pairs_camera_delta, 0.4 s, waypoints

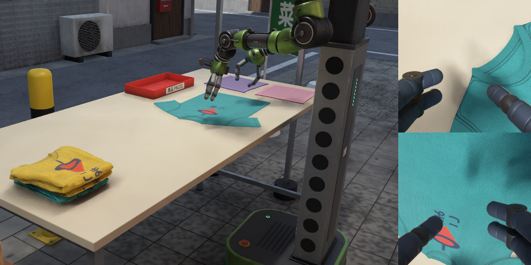R 202 -234 2045, -43 87 23, 89 45 -8, 45, tips 0 -31 146, 12 31 147, -12 31 146. L 37 -144 1779, -33 94 4, -18 -10 98, 45, tips 0 32 146, 12 -30 147, -12 -30 147. Base. Camera 603, 4 -94 -35

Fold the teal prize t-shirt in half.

R: position x=+34 y=+0 z=+35 rotation rx=+0.9 ry=+5.9 rz=-11.7 grip=-1 thumb thumb_x=+0 thumb_y=+0 thumb_z=+0 index index_x=+0 index_y=+0 index_z=+0 | L: position x=+23 y=+8 z=+14 rotation rx=+15.9 ry=-18.8 rz=-15.1 thumb thumb_x=+0 thumb_y=+0 thumb_z=+0 index index_x=+0 index_y=+0 index_z=+0 middle middle_x=+0 middle_y=+0 middle_z=+0 | base forward=+0 left=+0 turn_left=+0.0
